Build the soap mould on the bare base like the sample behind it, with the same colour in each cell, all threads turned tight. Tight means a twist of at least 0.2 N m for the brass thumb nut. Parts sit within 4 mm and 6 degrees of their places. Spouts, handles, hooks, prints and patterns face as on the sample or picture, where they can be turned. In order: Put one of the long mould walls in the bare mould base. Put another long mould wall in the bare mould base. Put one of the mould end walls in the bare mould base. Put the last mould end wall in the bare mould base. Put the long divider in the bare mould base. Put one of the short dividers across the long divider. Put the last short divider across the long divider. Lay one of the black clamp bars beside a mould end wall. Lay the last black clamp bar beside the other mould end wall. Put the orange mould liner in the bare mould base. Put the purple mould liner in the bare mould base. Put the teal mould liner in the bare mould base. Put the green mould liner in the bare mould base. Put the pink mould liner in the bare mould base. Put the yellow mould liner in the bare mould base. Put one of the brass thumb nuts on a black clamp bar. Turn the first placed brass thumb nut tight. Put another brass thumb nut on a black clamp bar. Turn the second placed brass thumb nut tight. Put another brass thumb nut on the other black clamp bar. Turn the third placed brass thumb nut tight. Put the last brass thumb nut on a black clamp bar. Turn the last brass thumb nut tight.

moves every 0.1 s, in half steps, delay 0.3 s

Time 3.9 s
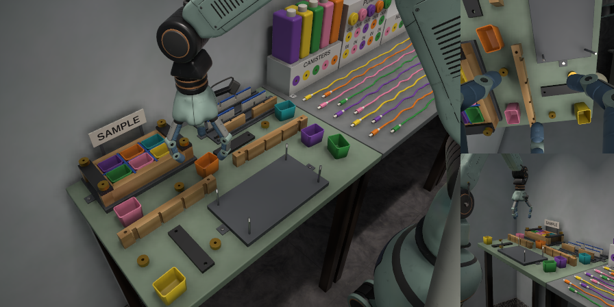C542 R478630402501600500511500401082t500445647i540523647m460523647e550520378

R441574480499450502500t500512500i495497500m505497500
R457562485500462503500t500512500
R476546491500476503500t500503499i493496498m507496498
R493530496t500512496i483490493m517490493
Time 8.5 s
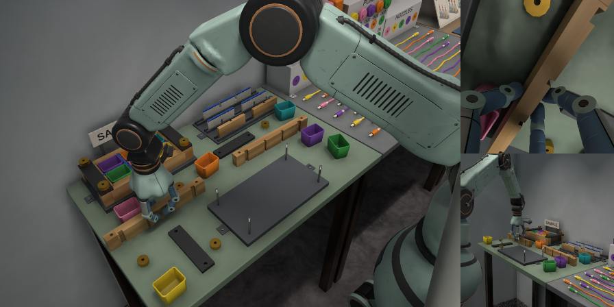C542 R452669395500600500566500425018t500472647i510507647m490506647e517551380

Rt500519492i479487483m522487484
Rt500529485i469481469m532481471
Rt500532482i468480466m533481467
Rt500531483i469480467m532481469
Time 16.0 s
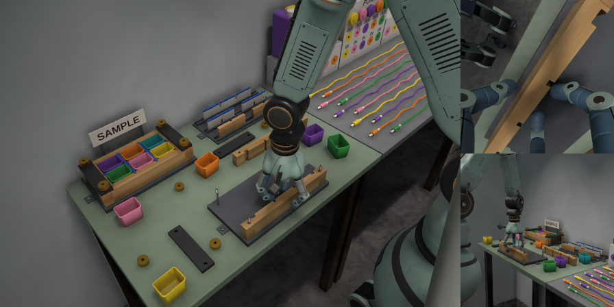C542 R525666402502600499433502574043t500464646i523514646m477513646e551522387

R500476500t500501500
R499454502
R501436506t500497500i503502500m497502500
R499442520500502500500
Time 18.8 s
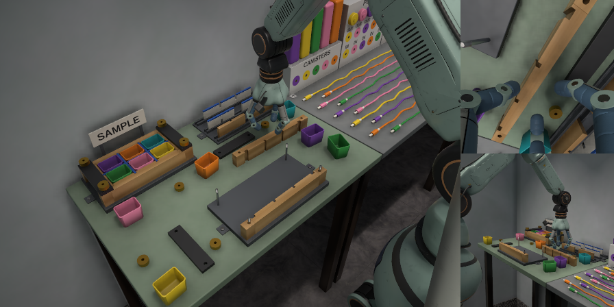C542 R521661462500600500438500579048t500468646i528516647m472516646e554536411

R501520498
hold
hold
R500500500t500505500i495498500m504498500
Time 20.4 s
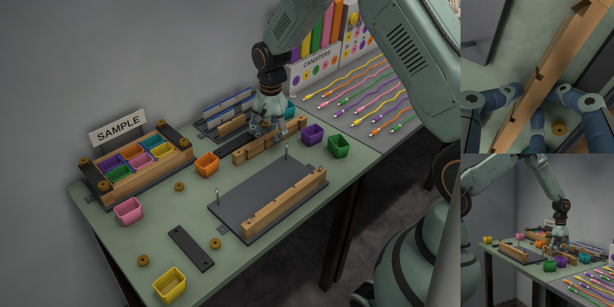C542 R521669462500600500439500579028t500472647i516509647m482510647e552541414

Ri500500499m505498500
Rm505498500
Ri501500500m505497500
Rm505496499
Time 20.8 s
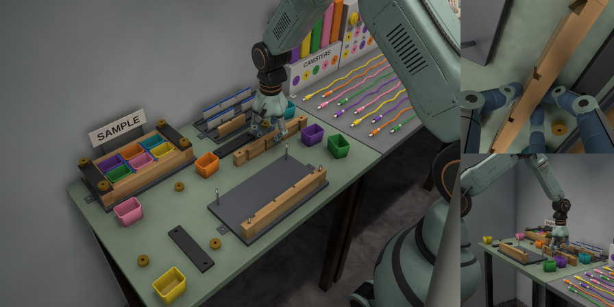C542 R521669462500600500439500579021t500472647i511506647m487507647e552541414

Rm505496499
Rt500506498i494496496m507495495
Rt500518493i479488486m520487484
Rt500529486i469483474m530481471
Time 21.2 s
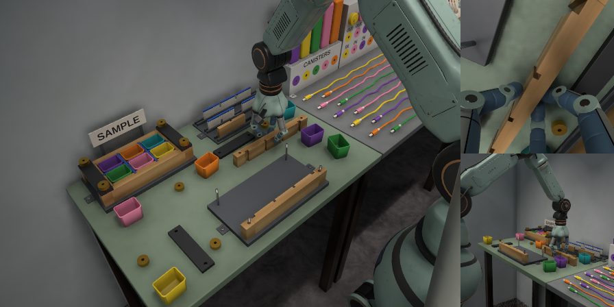C542 R521669462500600500439500579018t500472647i512507646m492506647e552541414

Rt500531483i469482471m531480468
Rt500531483m531480468
hold
hold
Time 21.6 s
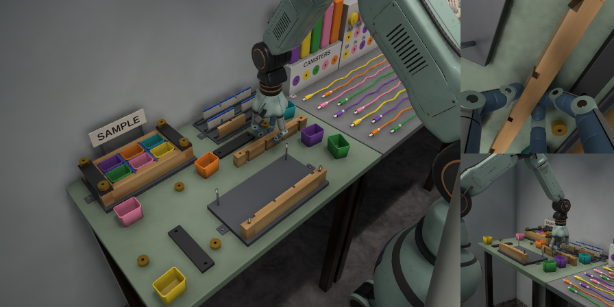C542 R521669462500600500439500579010t500474646i507504644m496504645e552541414

R500488500
R498474499
R496454492
R492440478500498500500
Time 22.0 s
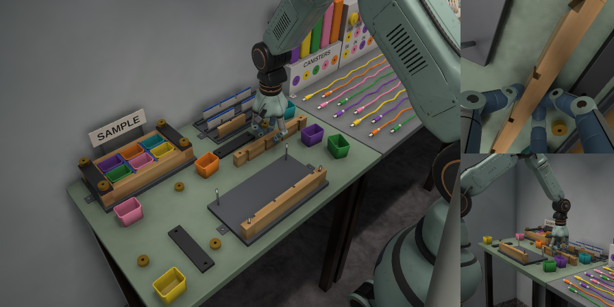C542 R521669462500600500439500579010t500475646i506504644m496505645e552541414

R483444452
R472454427500498500500
R465458408500496500500
R462460401498496499500
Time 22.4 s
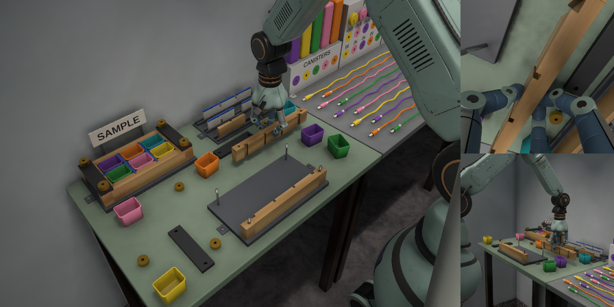C542 R520660460500600500439500579010t500475646i506504644m496505645e554535409

R464464402498496499500
R468468411
R474478429
R480488449497498500500
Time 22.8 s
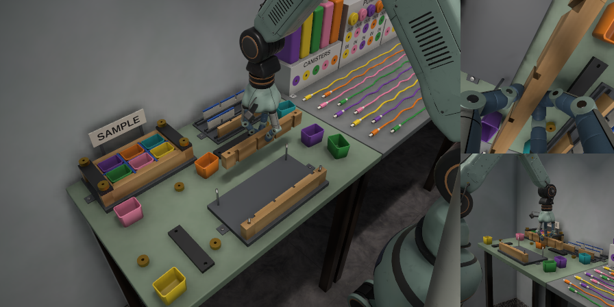C542 R513651441500600501437500578010t500475646i506504644m496505645e554526397

R489504470
R495516488
R498512496
hold
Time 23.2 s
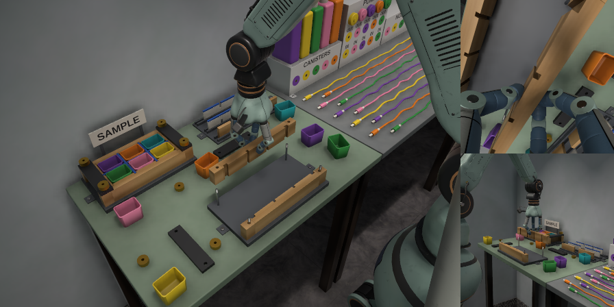C542 R507646425501600501435500576010t500475646i506504644m496505645e555521388

hold
R500508500500502500500
R499516502498504499500
R499516502498504499500
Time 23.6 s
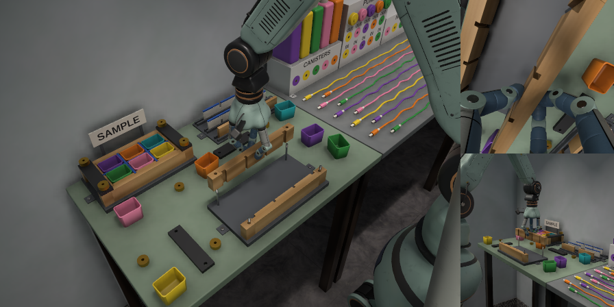C542 R507648423501600500435500576010t500475646i506504644m496505645e554522388

R500512500
R500510500
R500508500
R500504500
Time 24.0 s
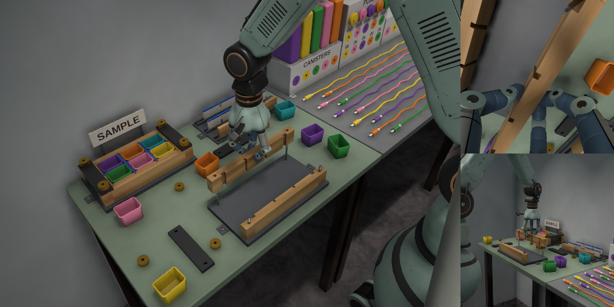C542 R506651423501600499437501578010t500475646i506504644m496505645e552523389

hold
R500500500
hold
hold
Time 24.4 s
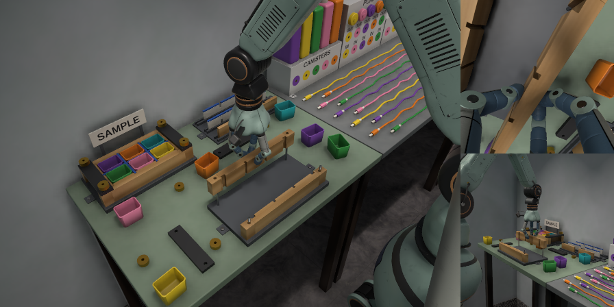C542 R507652423501600499437501578010t500475646i506504644m496505645e551524390

R500510500
R500522500
R500532500
R500538500
R500538500i471482472
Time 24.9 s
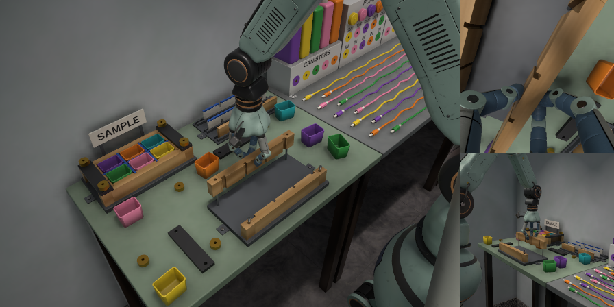C542 R507654423501600499437501578010t500475646i506505644m496505645e551524391

R500536500
R500528500
R500518500
R500508500
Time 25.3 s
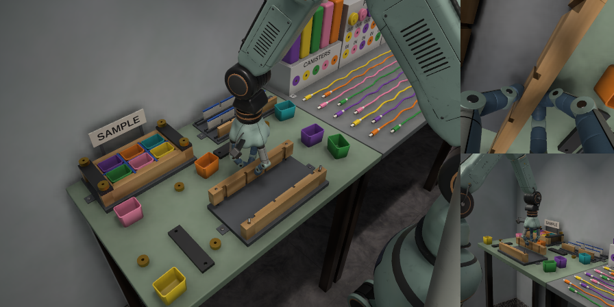C542 R507662423501600499437501578010t500475646i506505644m496505645e547528394

hold
hold
Rt500516493i483490488m518488486
R500500500t500500501i499500500m501500500
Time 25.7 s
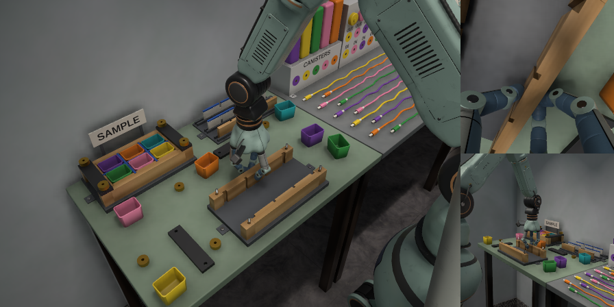C542 R507666423501600499437501578010t500475646i506505644m496505645e545531396

Rt500498500i502501500m498501500
Rt500496500i503502500m497502500
Rt500492500i512506501m488506500
Rt500491500i514507502m483508501
Rt500496500i512506502m485507501
Rt500503500i507504501m490504501
Rt500507500
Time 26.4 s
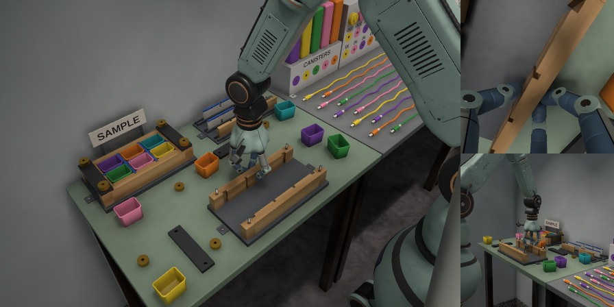C542 R507666423501600499437501578021t500469646i511508644m492508645e545531396

Rt500506500i502501500
R500498500m499500500
R500488500i501500500
R500472500
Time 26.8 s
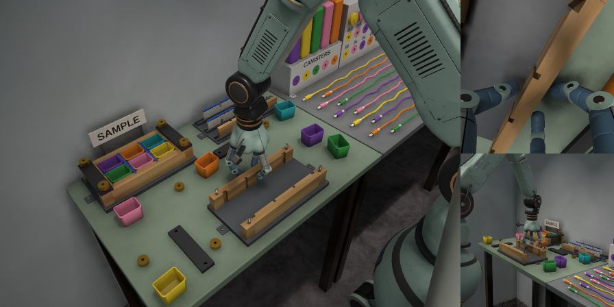C542 R507666423501600499437501578041t500468646i523514646m477514646e545531396

R500450503
R498436509t500504500i496498500m504497500
R494446529
R487464554500498500500t500504500
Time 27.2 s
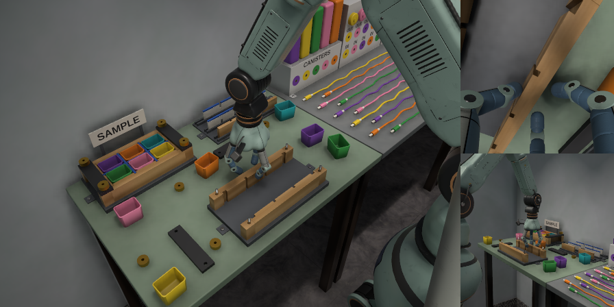C542 R507663423501600499437501578040t500471646i524514646m476514647e546529394

R479486581t500506498i492495497m508495497
R474498603t500501500i499499500m501500500
R472502615t500505498i493496497m508496497
R473502618t500499501i503502501m497502501
